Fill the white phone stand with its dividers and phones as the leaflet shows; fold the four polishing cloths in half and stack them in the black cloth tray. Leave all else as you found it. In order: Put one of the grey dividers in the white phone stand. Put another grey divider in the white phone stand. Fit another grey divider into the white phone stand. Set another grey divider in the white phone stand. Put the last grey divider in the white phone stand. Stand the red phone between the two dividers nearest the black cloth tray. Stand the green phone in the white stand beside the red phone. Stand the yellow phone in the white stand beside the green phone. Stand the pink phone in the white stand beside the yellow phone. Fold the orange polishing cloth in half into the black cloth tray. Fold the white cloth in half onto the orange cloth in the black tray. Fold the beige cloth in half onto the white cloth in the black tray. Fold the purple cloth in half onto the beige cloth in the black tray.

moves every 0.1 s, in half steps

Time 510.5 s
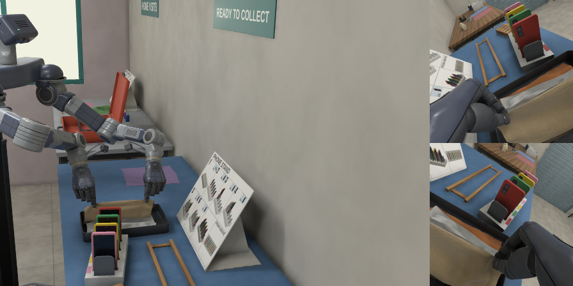C516 R396680654516598506531500405000t515539625i517553626m506545563r490543556l478541551e361603608 L443680670483598495469500595000t515458626i516446626m506455563r490457556l478458551e392637753

R504518480 L504518483
R504518483 L504518483
R504518483e493500493 L505518482
R502518482e493498493 L504518483
R505516482 L505516482
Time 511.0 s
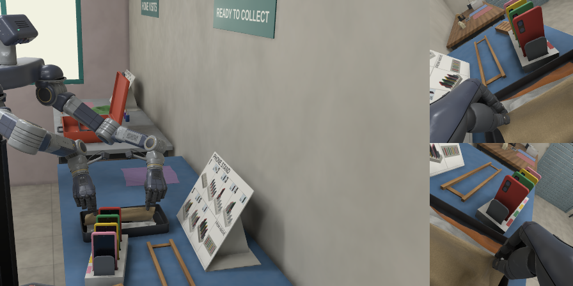C516 R397685648516598506531501405000t515539625i517553626m506545563r490543556l478541551e358604605 L444686665483598495469500595000t515458626i516446626m506455563r490457556l478458551e392636747

R505516482 L505516482
R502516482 L506516483
R504516483e486520491 L505516485
R502514487e485522489 L502512487
R500508492e489518494 L500510492
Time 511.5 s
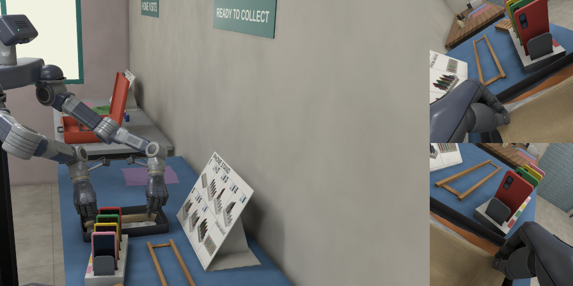C516 R399690644516598506531501405000t515539625i517553626m506545563r490543556l478541551e355607603 L446690660483598495469500595000t515458626i516446626m506455563r490457556l478458551e392633740

R499502496e492510494
Re496508498
R499500501
hold
hold
hold
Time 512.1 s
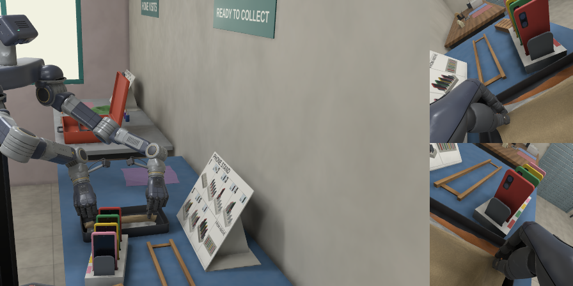C516 R399690643516598506531500405000t515539625i517553626m506545563r490543556l478541551e354609602 L446691659483598495469500595000t515458626i516446626m506455563r490457556l478458551e392633739

R499502499497500500500 L500502497499500499500
R500504494 L500506494
R500508492499500499500 L502506493499500499500
R500508492497500497500 L502506493496500498500
R499508493496500498500 L502506493
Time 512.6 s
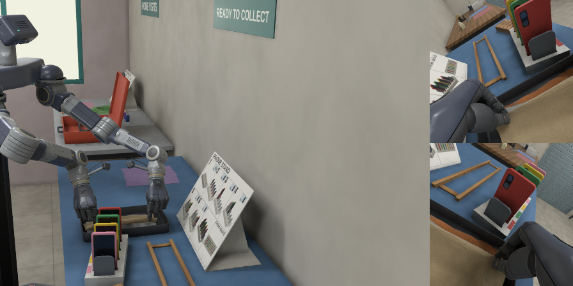C516 R400692641518598504531498405000t515539625i517553626m506545563r490543556l478541551e354610602 L447693657484598493469502595000t515458626i516446626m506455563r490457556l478458551e391632736

R500506494e497514503 L502508496497500500500
R500502497497500500500e494516500
Re499508501 L497500500499500499500
hold
hold
